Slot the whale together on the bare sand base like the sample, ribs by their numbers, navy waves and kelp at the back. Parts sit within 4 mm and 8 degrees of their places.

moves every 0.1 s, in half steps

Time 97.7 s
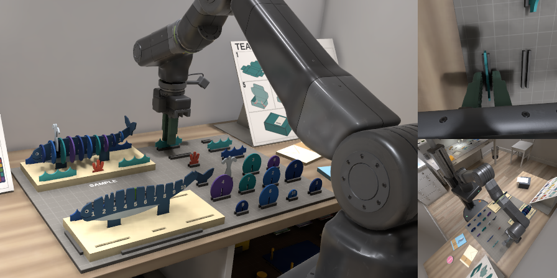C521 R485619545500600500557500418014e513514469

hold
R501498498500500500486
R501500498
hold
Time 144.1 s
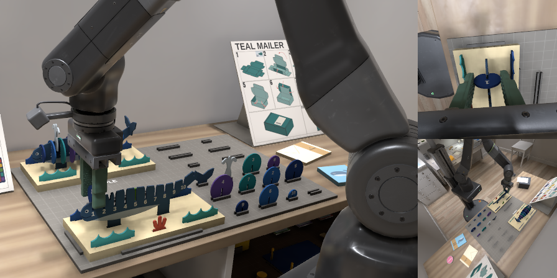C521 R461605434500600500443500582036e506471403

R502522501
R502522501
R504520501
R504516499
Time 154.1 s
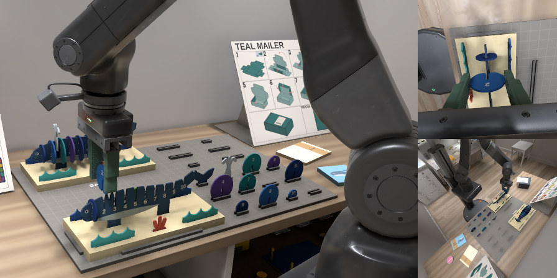C521 R464597436500600500443500582048e513467403

hold
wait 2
R504498501
R505498504
hold
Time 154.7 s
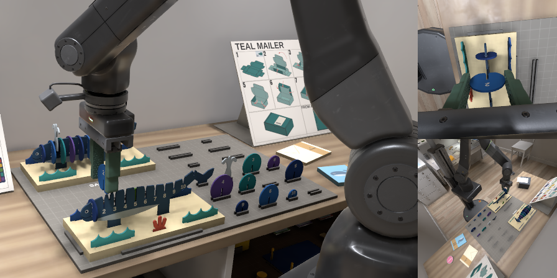C521 R465597437500600500443500582048e513467403

hold
hold
R501514498
R501528498
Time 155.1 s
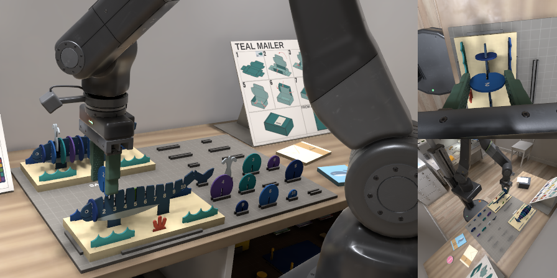C521 R465599437500600500443500582048e512467403

R501534498
R503530499
R503530499
R502528501
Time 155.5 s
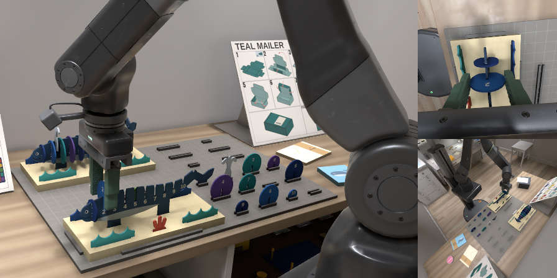C521 R464606436500600500443500582048e507470405

R502528501
R504526501
R504520499
R503514499
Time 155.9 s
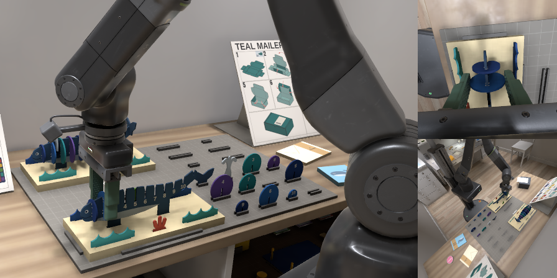C521 R464610436500600500443500582048e504473406

hold
R502502501
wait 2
R502500501500500500510
R502500501500500500508
hold
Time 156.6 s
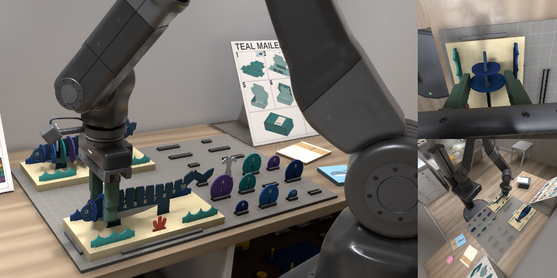C521 R464611437500600500443500582048e503474406

hold
hold
R503498499
R503484499
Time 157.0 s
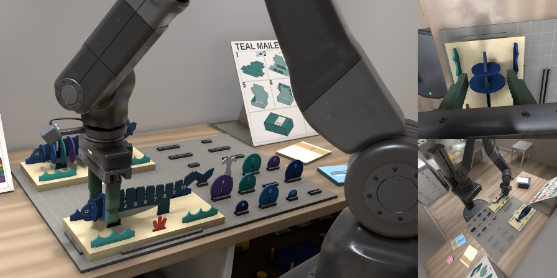C521 R464611437500600500443500582056e503474406

R503462499
R504436501500504500500
R508414507500514500500
R521410521500524500509
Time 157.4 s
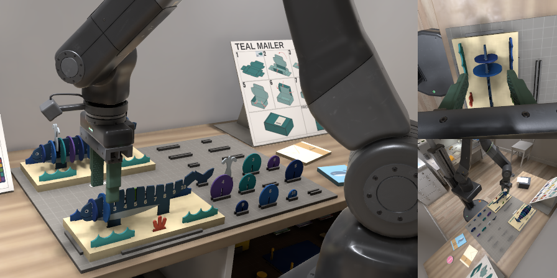C521 R465599437500600500447500585056e512467404

R540420541500532500500
R555442559500536500500
R566462571500538500500
R571480576500540500500
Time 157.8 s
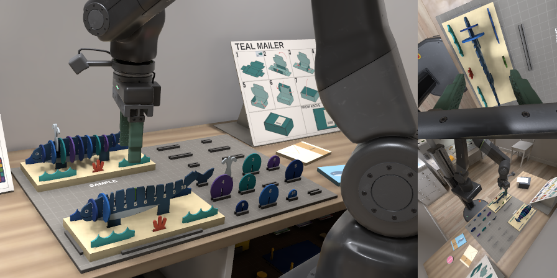C521 R475586449499600500470500595065e525462405

R572490579500540500500
R572498579501540498500
R572502579501538498500
R570504578501538498500
